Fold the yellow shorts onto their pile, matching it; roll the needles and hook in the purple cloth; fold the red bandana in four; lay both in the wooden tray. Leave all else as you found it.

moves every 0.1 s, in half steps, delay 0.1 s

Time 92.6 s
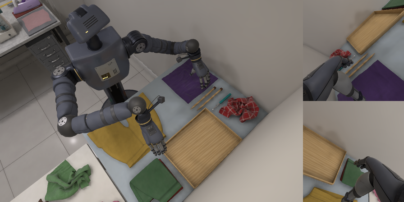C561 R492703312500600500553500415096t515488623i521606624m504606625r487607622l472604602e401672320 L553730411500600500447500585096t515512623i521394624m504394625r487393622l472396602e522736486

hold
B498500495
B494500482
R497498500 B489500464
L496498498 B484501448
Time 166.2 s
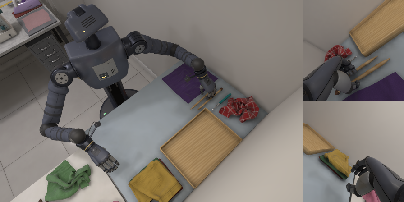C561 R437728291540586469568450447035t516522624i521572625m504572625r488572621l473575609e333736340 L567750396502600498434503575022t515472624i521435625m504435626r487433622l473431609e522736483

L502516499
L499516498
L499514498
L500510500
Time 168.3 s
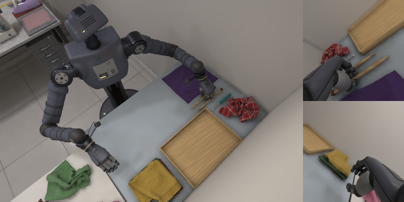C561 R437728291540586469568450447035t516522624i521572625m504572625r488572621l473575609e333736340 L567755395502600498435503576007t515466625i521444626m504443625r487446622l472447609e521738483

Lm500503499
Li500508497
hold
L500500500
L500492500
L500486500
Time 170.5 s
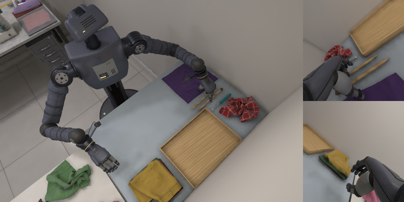C561 R437728291540586469568450447035t516522624i521572625m504572625r488572621l473575609e333736340 L567750395502600498434503575064t515507624i516398625m506457576r491462570l480463565e523736482

Lr500500498l500499497
Lt500499500i500501500r500499497l500500498
Lt500491501i500509501
L500502500t500485501i500512502r500499499
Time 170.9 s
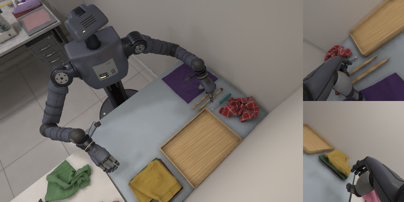C561 R437728291540586469568450447035t516522624i521572625m504572625r488572621l473575609e333736340 L567750395502600498434503575069t515511623i515396624m506457574r490461567l479461560e523736482

Lt500485498i500515496
L501502502t500488492i500513491
Lt501487483i501513484
L500502500t501490485i501510486
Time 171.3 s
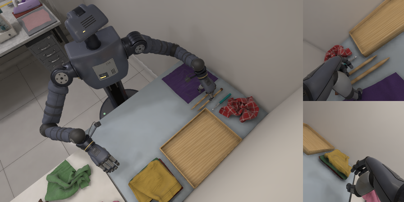C561 R437728291540586469568450447035t516522624i521572625m504572625r488572621l473575609e333736340 L567750396502600498434503575041t515492620i515416619m506457574r490460566l479461560e523736482

L500502500501500502500t501489490i502510492
Lt500489496i501510497
Lt501490499i501505500
L500502500t500498500i500505500
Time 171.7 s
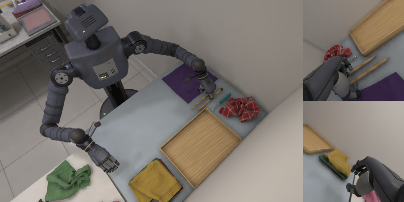C561 R437728291540586469568450447035t516522624i521572625m504572625r488572621l473575609e333736340 L567750396501600498434502575020t517478607i517429608m506457574r490460566l479461560e523736482

L501502502t500501500i500504500
L501504502t500502500
L500502500501500502500t500497500
L500502500t500496500
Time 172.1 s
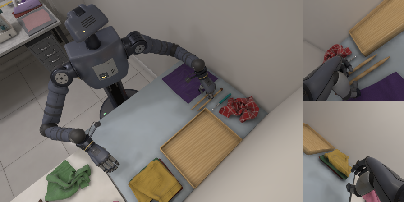C561 R437728291540586469568450447035t516522624i521572625m504572625r488572621l473575609e333736340 L567751396501600498434502575017t517477607i517433608m506457574r490460566l479461560e523736482

Lt500498499i500502499
L501502502t501497498i501505498m500500498r500499498l500500498
Lt500500499i500501500m500499500r500499500l500500499
L500502500t501499501i500498501m500500501l500500501
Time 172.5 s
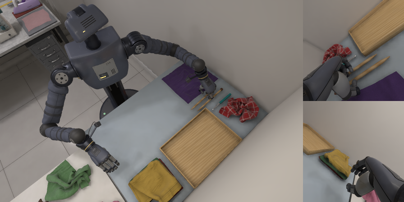C561 R437728291540586469568450447035t516522624i521572625m504572625r488572621l473575609e333736340 L567751396501600499434501575011t517473605i518436607m506457573r490460565l479461559e523736482

L500502500t500500501l500500501
L500502500501500502500
hold
L503502500
